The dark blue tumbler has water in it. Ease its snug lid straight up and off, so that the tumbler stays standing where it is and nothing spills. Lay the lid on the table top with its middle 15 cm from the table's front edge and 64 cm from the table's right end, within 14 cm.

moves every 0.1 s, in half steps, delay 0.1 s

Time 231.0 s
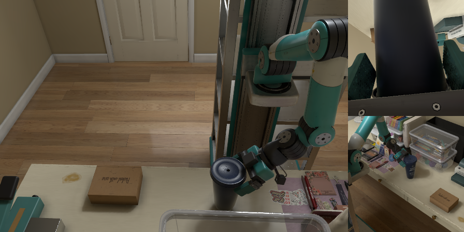C542 R539687383425565490513500401087e590585405

R502502501501500490490
R500502500501500492500
R500502500501500492500
R500502500
hold
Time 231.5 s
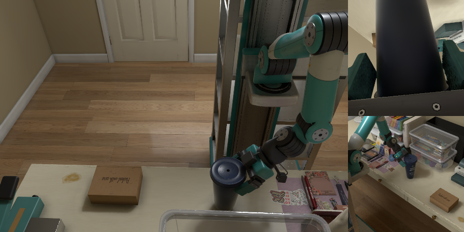C542 R539687383429570491513500401085e588582407

hold
R500500500500500500500
hold
hold
hold
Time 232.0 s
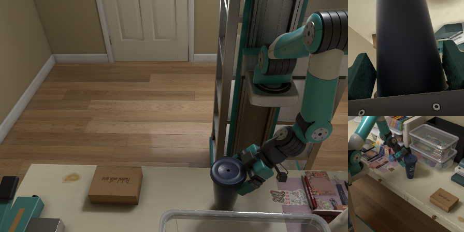C542 R539687383429570491513500401085e588582407

R500500500500500500510
hold
hold
hold
R506500500499500496500
